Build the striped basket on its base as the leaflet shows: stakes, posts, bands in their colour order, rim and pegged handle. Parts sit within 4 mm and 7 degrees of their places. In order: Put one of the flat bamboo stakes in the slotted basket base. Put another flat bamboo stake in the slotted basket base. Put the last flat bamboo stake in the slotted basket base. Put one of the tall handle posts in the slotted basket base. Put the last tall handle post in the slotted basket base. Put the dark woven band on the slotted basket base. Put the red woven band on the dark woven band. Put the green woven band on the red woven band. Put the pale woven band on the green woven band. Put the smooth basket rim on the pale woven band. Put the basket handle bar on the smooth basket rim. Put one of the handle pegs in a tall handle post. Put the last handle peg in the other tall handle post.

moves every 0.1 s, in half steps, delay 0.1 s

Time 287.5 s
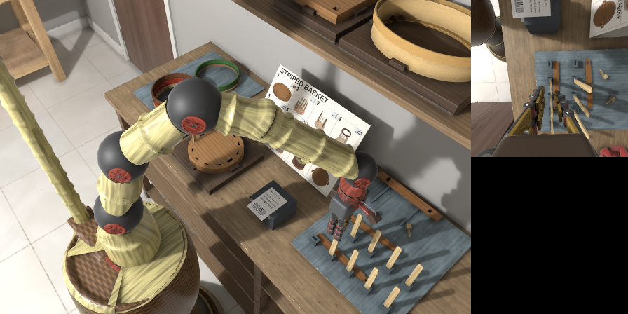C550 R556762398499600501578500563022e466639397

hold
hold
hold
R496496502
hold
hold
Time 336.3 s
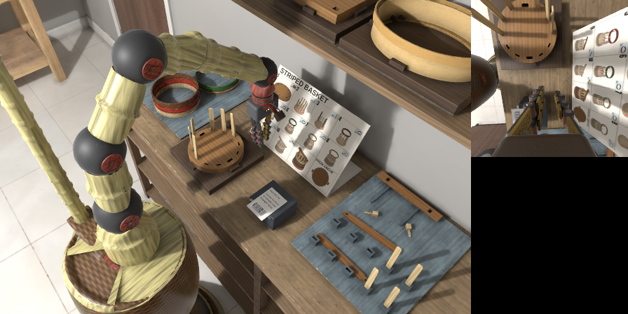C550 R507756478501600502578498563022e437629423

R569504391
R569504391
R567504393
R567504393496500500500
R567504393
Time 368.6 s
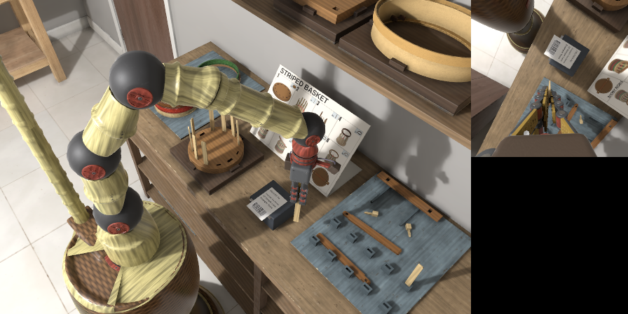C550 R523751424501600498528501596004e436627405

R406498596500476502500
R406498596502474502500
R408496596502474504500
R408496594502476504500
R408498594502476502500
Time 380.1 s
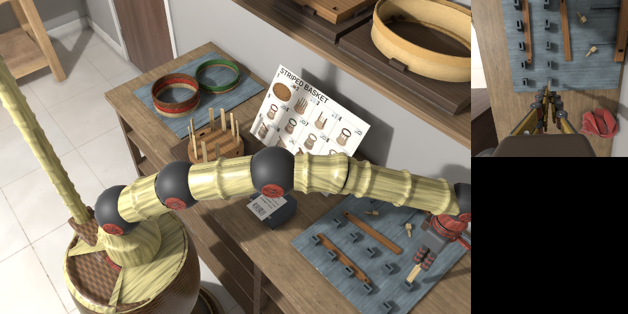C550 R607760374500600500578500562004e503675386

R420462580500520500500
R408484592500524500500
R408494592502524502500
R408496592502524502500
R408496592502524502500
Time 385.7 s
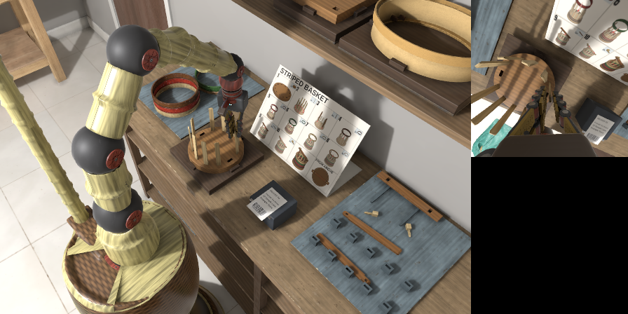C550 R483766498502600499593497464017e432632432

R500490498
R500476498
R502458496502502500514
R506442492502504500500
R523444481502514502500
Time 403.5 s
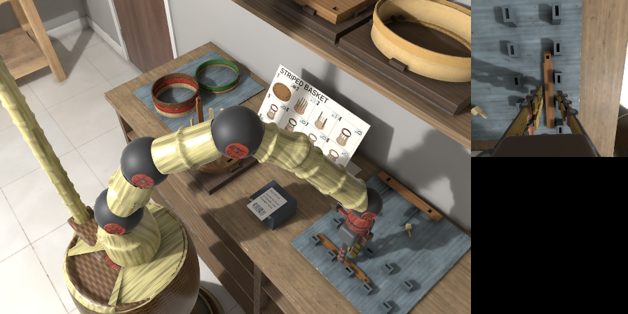C550 R566793395500600500421500438032e485657396

hold
hold
R496496502
hold
hold
hold
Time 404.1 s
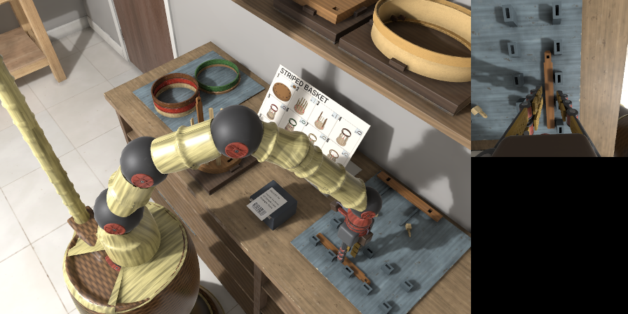C550 R566793395500600500421500438032e485657396

R496502502
R494510504
R494514504
R496516502
R498518500
R498518500
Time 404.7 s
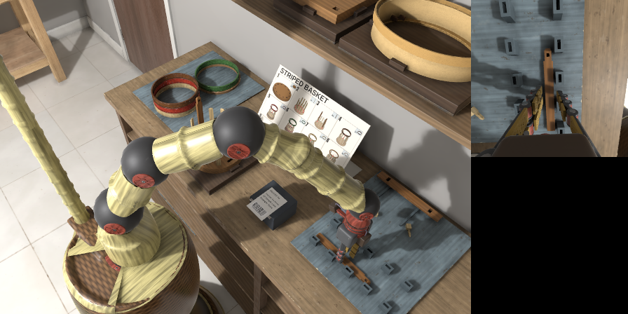C550 R565797396500600500421500438032e486658397

R498514500
R498510500
hold
hold
hold
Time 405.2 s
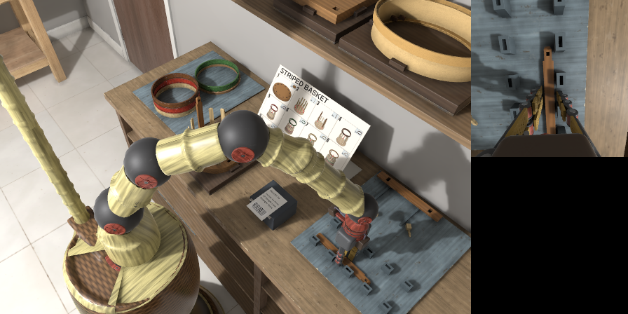C550 R565801396500600500421500438032e488661397

R498498500500500500468
hold
hold
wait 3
R496496500
hold
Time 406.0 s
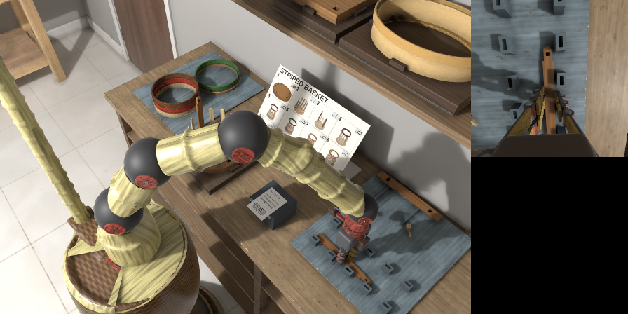C550 R566801396500600500421500438021e488661397

hold
hold
R498488500
R498476500
R498462502
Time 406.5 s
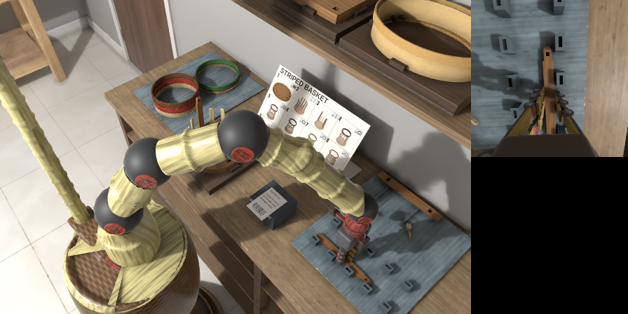C550 R565799396500600500421500438021e487660397

R498454506
R499460522
R502480544
R504504548
R501524530
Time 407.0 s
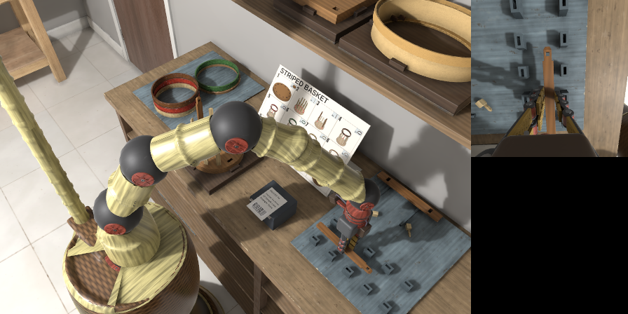C550 R566793402500600500421500438021e485656399

R498530510
R496526500
R496518498
R496514498
R498506500
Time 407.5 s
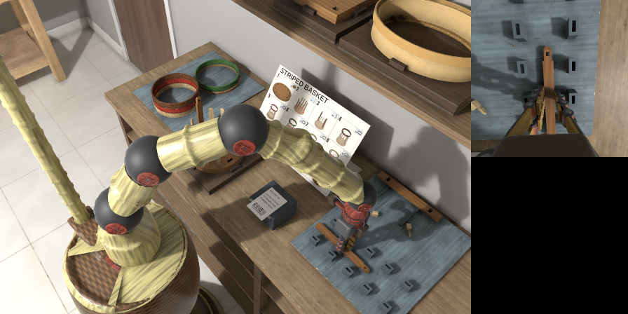C550 R566800405500600500421500438021e488660401

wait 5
R496496500
hold
hold
hold
R498496500500500500511
hold
hold
hold
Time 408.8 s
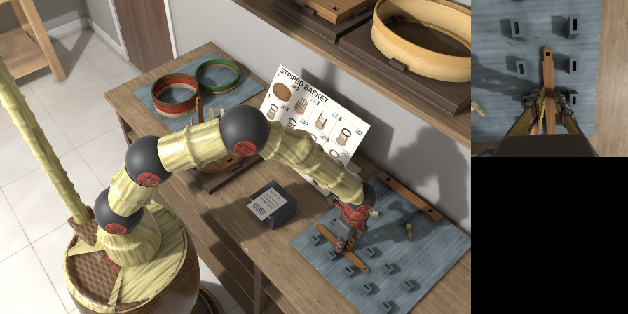C550 R566801405500600500421500438021e489661401

hold
hold
hold
hold
R496488498
R496472498
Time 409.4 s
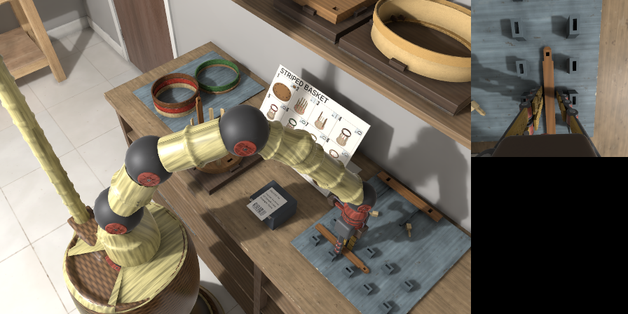C550 R566801405500600500421500438032e489661401

R498458500500496500496
R498454500500490500500
R498462498500478500500
R500480496500460500500
R502492496500446500500
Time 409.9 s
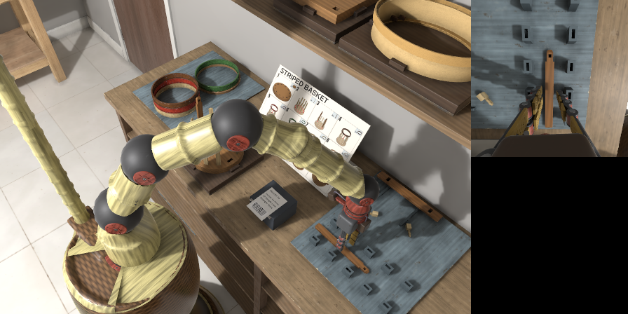C550 R566792405500600500427500431032e485656401

R502494496500440498500
R500492496500438498500
R500492496498440498500
R502494496498440498500
R502494496500438500500
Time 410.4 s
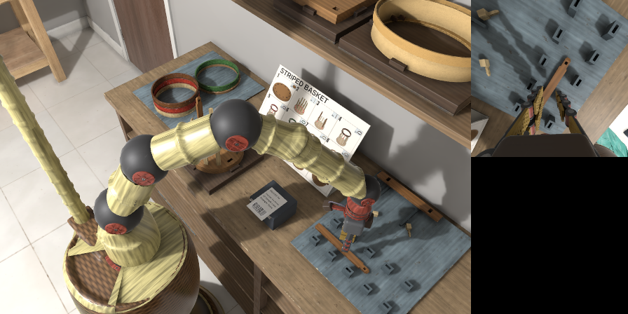C550 R567791403501600500479500402028e485656400

R500494494500438500500
R500494496500440498500
R500494496500440498500
R500492496500438498500
R502494496500438500500
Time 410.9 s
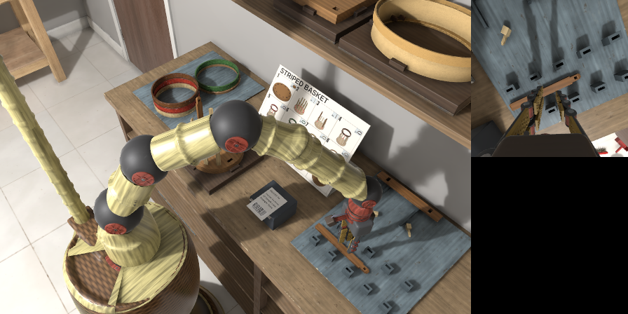C550 R568791402502600501531500405028e485656399

R500494496500440500500
R500494494500440498500
R500494494500438498500
R500494496500438500500
R502496496500440500500
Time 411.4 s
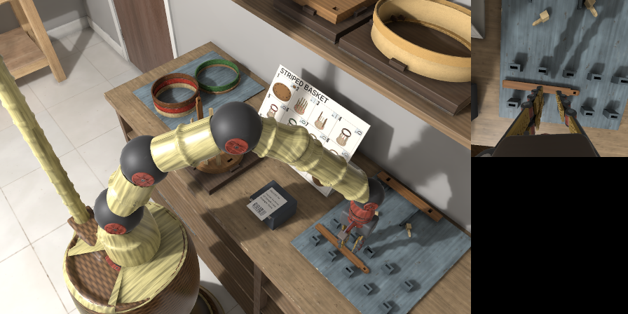C550 R569790401502600502579500438028e485656398

R502498496502440498500
R500502496502438500500
R500502496500438500500
R500502498500440500500
R500500498500440500500
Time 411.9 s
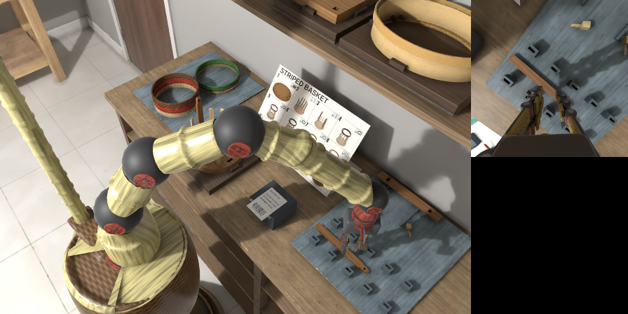C550 R570791400500600504600501492028e486658397

R500500496502438500500
R500502496502438500500
R500504496502442500500
R498502496500450498500
R498498498500464498500
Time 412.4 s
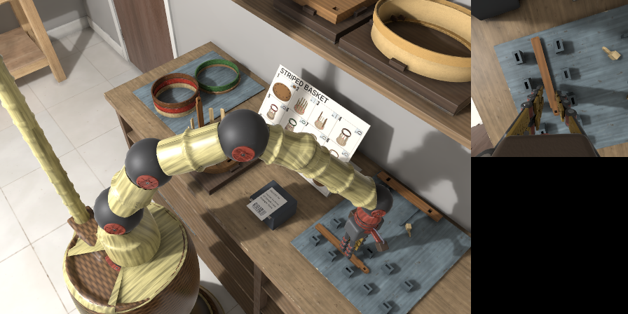C550 R571792399497600505588501547028e489660397

R498496500500480500500
hold
hold
hold
R494502504500500498504
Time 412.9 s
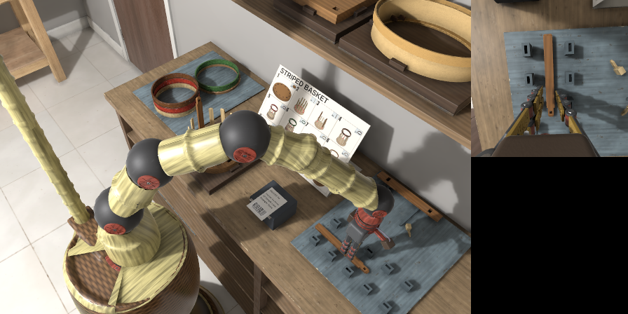C550 R571793399496600504578500562028e489661397

R490508510
R490516510
R494522504
R496524500
R498522498
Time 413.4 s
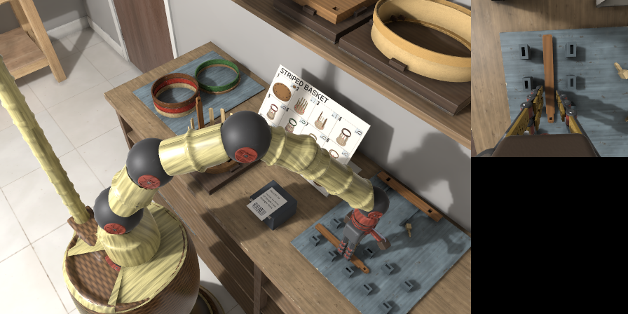C550 R570797400497600504578500562031e490662398

R496514500
R496506500
hold
R498498500
R498498500500500500468
hold
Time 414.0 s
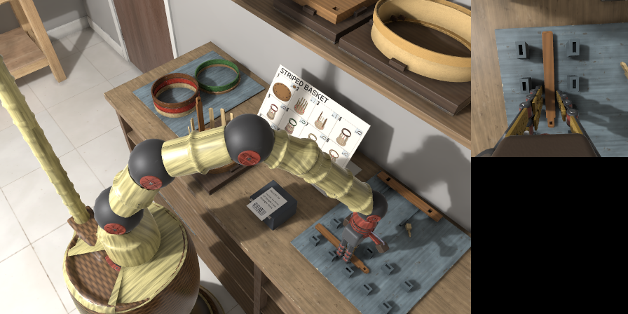C550 R570801400497600504578500562032e491664397

hold
hold
hold
hold
hold
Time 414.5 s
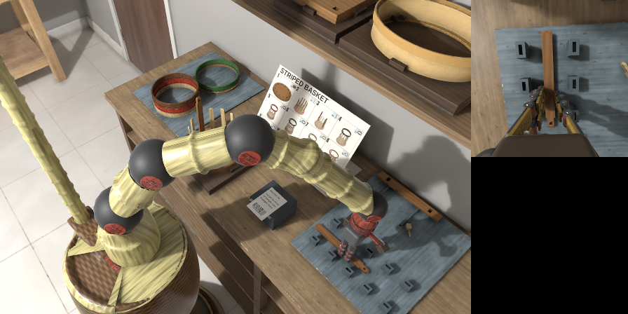C550 R570801400497600504578500562021e491664398

hold
hold
hold
R498480500
R498462500
R498442500
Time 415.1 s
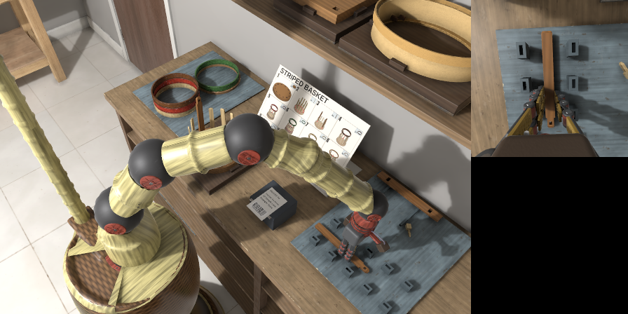C550 R570799400497600504578500562021e491664397

R494434500500504502500
R496430502500522500500
R492434504500538500500
R486440509500548500500
R481448515500550502500
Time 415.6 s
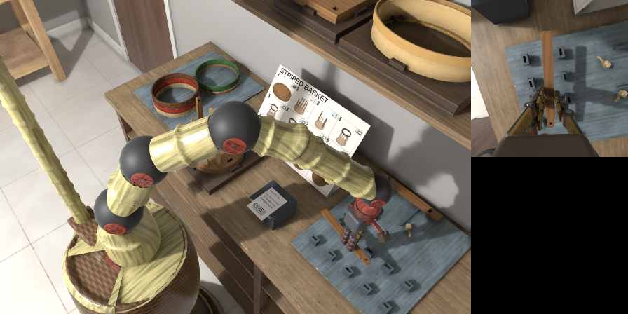C550 R569782401498600504589500545021e484655398

R473458521502550502500
R465464528502552500500
R455472534500552500500
R452474538500550500500
R452476540500550502500
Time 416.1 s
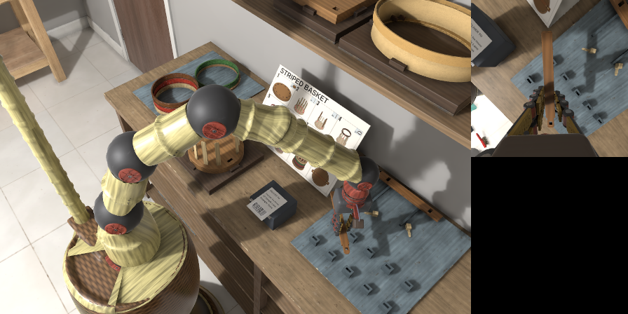C550 R560773408501600505600499498021e474646400

R452478540502552502500
R450480540502552500500
R450480538500552500500
R450478540500550502500
R452478540498550504500
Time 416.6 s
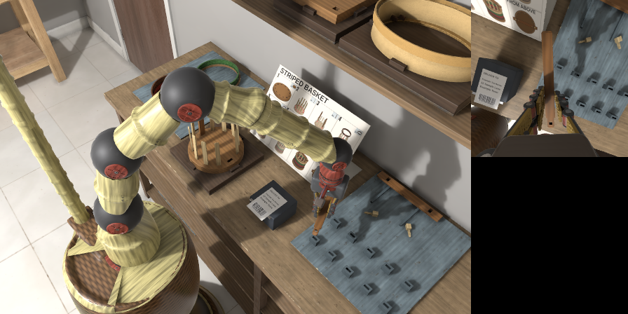C550 R547768419503600504587499451021e462638404

R454480536492548510500
R453480534487546517500
R455482534485544523500
R457484532487542529500
R457484532489540533500
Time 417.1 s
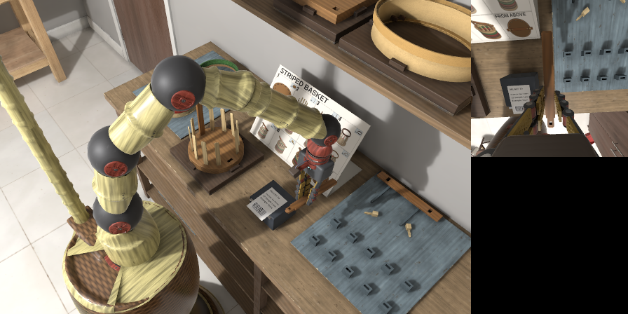C550 R534763430487599494554502416021e459637411

R457482532491540532500
R455482532491540532500
R455482532493540532500
R455482532493540532500
R455482532493540532500
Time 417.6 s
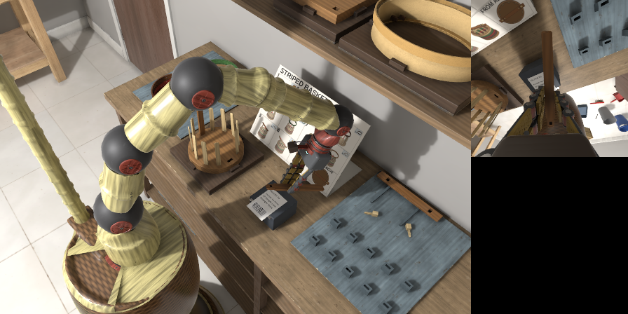C550 R524759438459591496522505403021e466640415

R455482534493542532500
R457482534495542532500
R457482534499540532500
R455484534506540534500
R456484536512542534500
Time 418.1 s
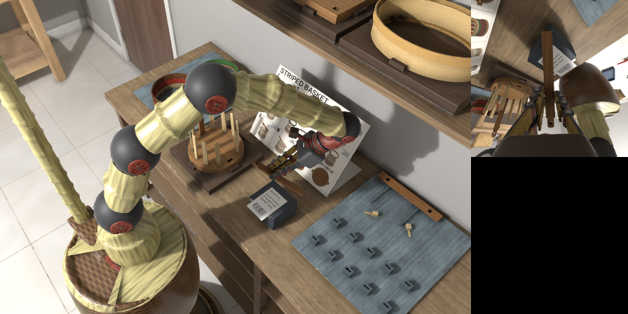C550 R513755447436576511483501401021e472645416

R456484538513542531500
R456486540515538531500
R456488544520536533500
R456490550524536535500
R454494552524534535500
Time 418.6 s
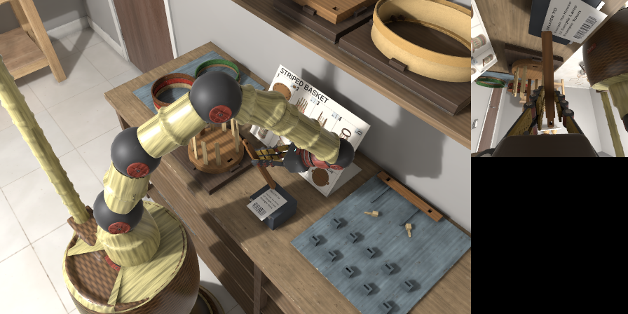C550 R501752458426550545449502414021e475647412

R454496552526532533500
R452498554528532533500
R452498556530532533500
R455500558529528531500
R453510558519518519500
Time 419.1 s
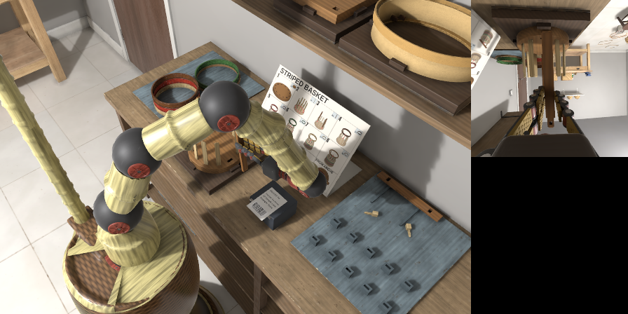C550 R488752475434510575425500434021e480655412

R453518558508508508500
R460514548
R471508533
R485502515
hold
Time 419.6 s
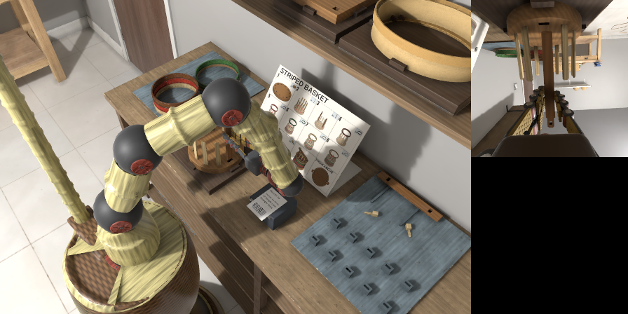C550 R479755486437505577423499437021e480657419

hold
hold
R498498500
hold
hold
R498498500
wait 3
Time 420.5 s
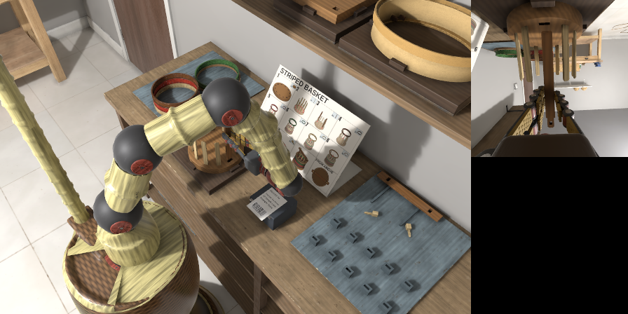C550 R479756486437505577422500437021e480658419

R498500502
R498502504
R498506506
R498508504
R498508502
R498508500
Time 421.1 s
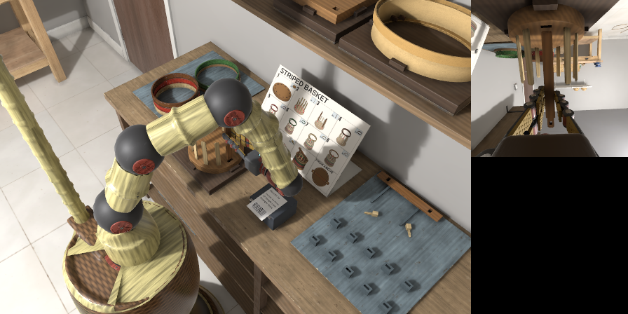C550 R479758487437505577423500437021e481659420

R498508500
R498508500
R498508500
R496508500
R496508500
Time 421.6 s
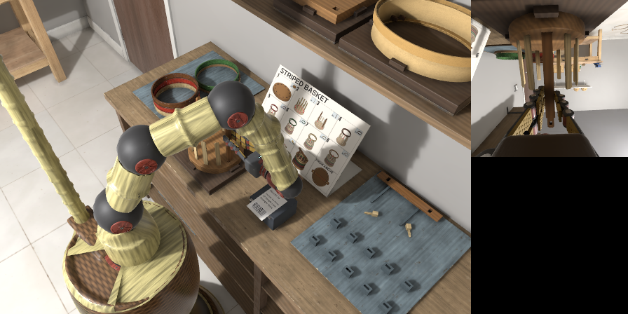C550 R479760487437505577423500437021e482661421

R498496500
R498490500
hold
hold
hold
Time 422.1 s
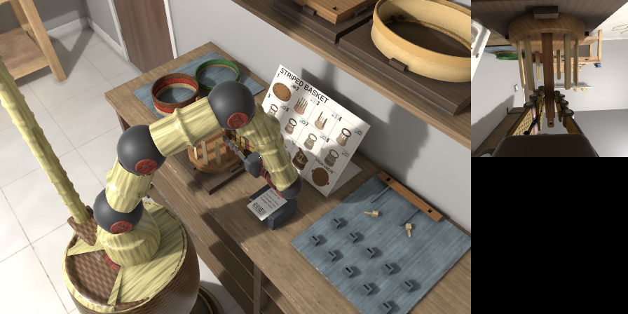C550 R479761487437505577422500437021e482661421

hold
hold
R498500500
R498504500
R498506498
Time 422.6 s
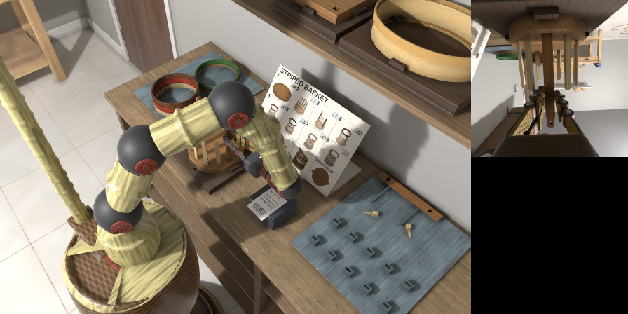C550 R479761487437505577423500437021e483662421

R496508498
R496508500
R498508500
R498508500
R498508500
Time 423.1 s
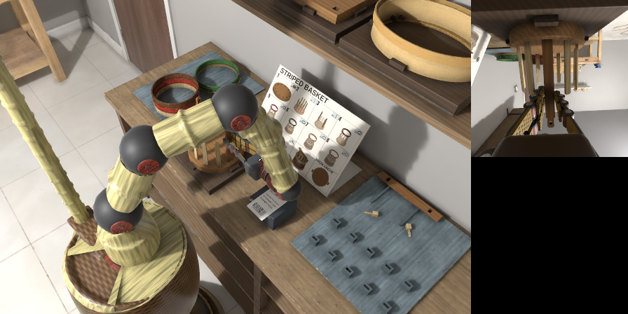C550 R479764487437505577423500437021e484664421

R498506500
R496504500
R496502500
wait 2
R498498500500500500500
hold
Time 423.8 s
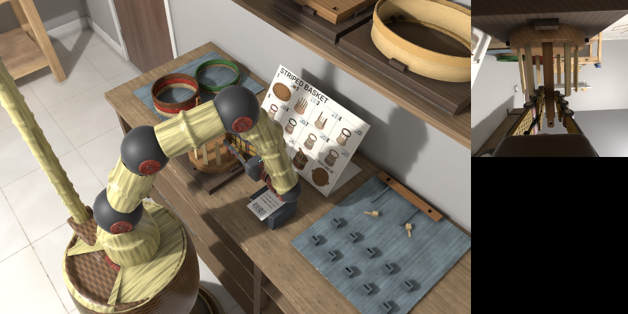C550 R479765487437505577423500437021e485665422

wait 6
R498496500500500500516
hold
hold
hold
hold
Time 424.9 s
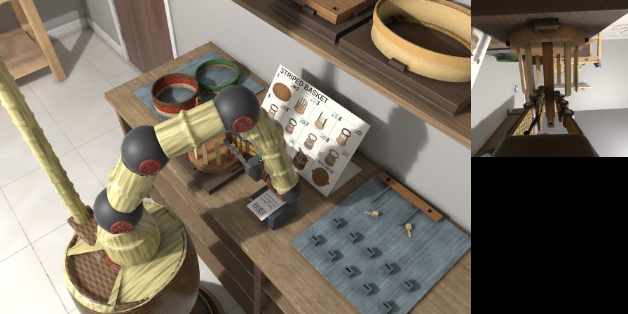C550 R480765487437505577423499437022e485665422

hold
hold
hold
R498498496
R505500486
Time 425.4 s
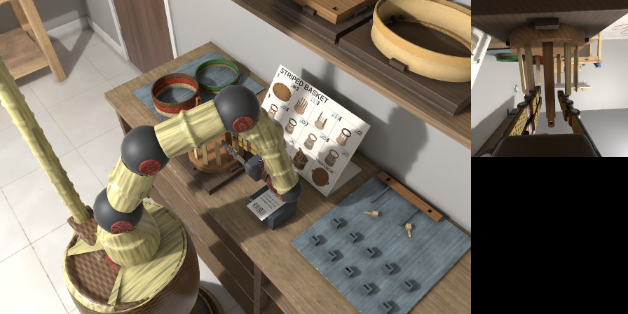C550 R480765487437505577423500437037e485665422

R517498473500500498500
R530480457500498498500
R530464447498494496493
R498458456496478490500
R457462472491460484500
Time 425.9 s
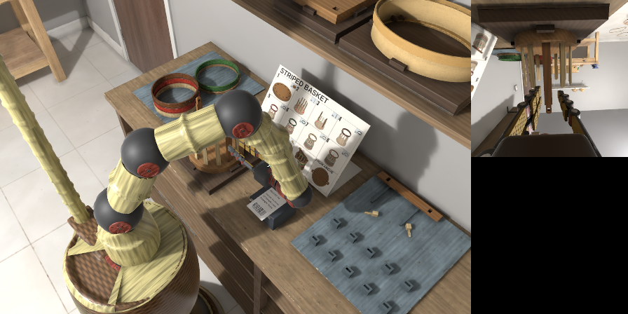C550 R485761477434507575425501434037e486663415

R429466489489448478500
R418468496487442477500
R416470494487440477500
R416470492489442476500
R416470492489442476500
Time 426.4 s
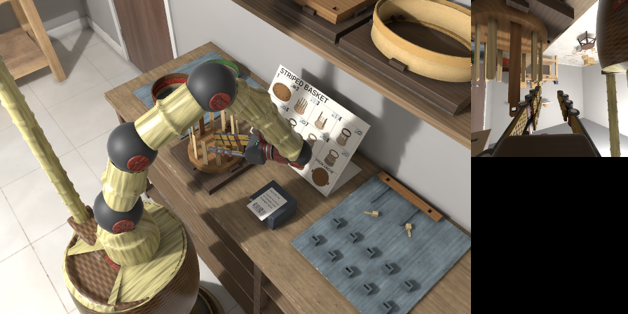C550 R466753474411529534465503406033e472650424

R416468494491440474500
R418470498495440474500
R422474502501442476500
R432482511505442476500
R441490525507442476500
